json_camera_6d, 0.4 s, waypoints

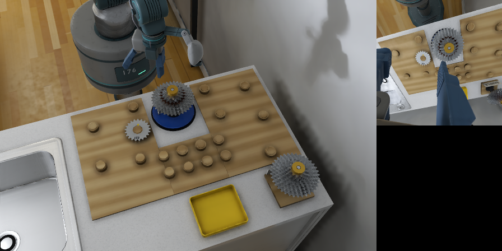R -92 -166 1185, 2 55 84, 98 16 -13, 90. Base. Camera 1160, 0 -55 -84
{"arm": {"position": [-0.092, -0.166, 1.185], "rotation": [0.202, -0.821, 0.534, 0.979, 0.157, -0.129], "gripper": 0.090}, "base": [0.000, 0.000, 0.000]}

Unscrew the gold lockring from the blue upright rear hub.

{"arm": {"position": [-0.039, -0.139, 1.215], "rotation": [0.677, -0.611, 0.411, 0.735, 0.535, -0.417], "gripper": 0.090}, "base": [0.000, 0.000, 0.000]}
